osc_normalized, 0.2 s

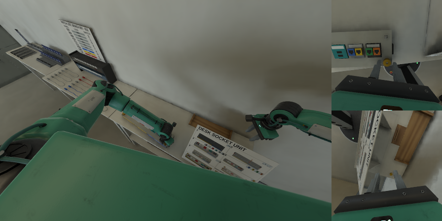R 455 -363 300, -1 0 -100, 97 22 -1, 40. L 382 81 69, 0 0 -100, -56 -83 0, 32. Base. Head 14 55. Camera 125 16 855, 55 14 -82, 24 -97 0

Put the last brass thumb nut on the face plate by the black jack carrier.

[0.058, -0.187, -0.250, 0.004, 0.004, 0.288, 0.28, 0.020, 0.095, 0.225, 0.000, -0.001, 0.071, 0.41, 0.000, 0.000, 0.000, 0.000, 0.000]
